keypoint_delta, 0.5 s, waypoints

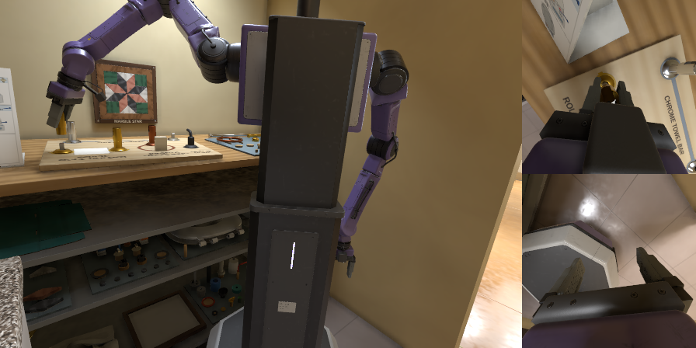R 355 661 961, 0 100 0, 100 0 -2, 94. L -629 115 859, -41 91 -1, -5 -1 100, 30. Base. Camera 1082, 2 27 96, 100 -7 0

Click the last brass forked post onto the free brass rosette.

R501500501499499499499500499 L499519498500500470497499529 B500500500
